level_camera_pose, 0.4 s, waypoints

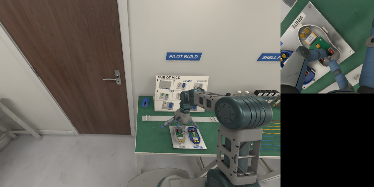R 270 662 413, -1 99 -14, 1 14 99, 16, tips 0 -18 158, 119 0 142, 0 18 158, -121 0 141. Base. Camera 707, 0 64 76, 100 0 0
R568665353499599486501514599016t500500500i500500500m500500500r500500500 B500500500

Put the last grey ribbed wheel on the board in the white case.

R568666353500599486500514599001t500502499m500497498r499500499
